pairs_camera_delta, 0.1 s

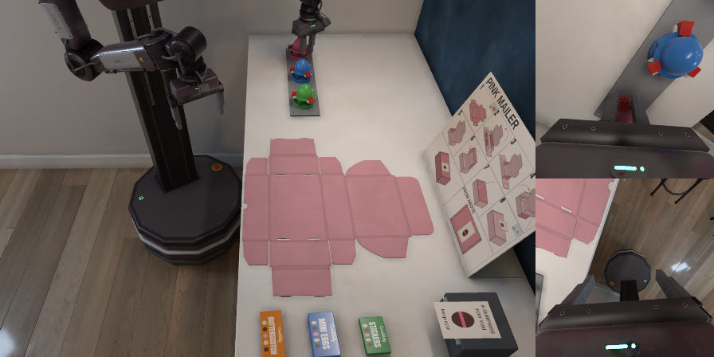R -180 -166 1094, 0 66 75, -86 38 -33, 110. L 146 -478 1530, 1 66 75, -86 39 -33, 23. Base. Camera 1698, -1 -66 -75

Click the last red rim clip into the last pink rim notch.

R: position x=+0 y=+0 z=+0 rotation rx=-0.1 ry=+0.0 rz=+0.0 | L: position x=-1 y=-2 z=-1 rotation rx=+0.0 ry=+0.0 rz=-0.1 grip=+7 | base forward=+0 left=+0 turn_left=+0.0
